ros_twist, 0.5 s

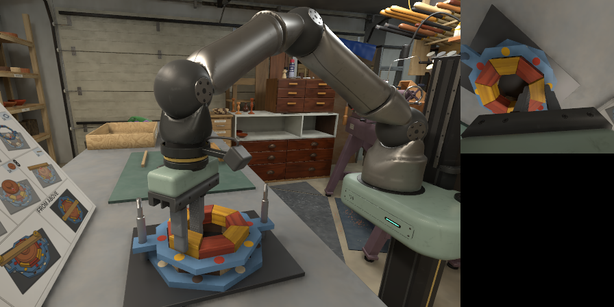R 625 179 65, 0 0 -100, 66 75 0, 29. Base. Camera 646 517 293, -24 -93 -27, -97 24 1

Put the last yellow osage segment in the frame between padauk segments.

twist: {linear: {x: 0.000, y: 0.000, z: -0.013}, angular: {x: 0.00, y: 0.00, z: 0.00}}
gripper: {position: 0.018}
cmd_vel: {linear: {x: 0.000, y: 0.000}, angular: {z: 0.000}}
